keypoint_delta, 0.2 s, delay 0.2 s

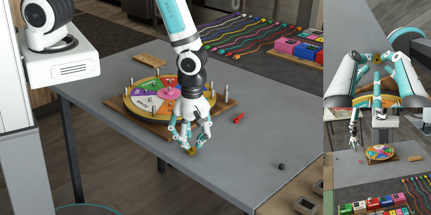R 70 676 990, 0 100 0, -71 0 70, 40, tips 0 -28 147, 27 -9 147, 17 23 147, -17 23 147, -27 -9 147. Base. Camera 725, -1 50 87, 100 2 0

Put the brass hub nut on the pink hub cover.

R500526500497499503503499497t500500500i498501500m499499500r501499500l501500500 B500500500
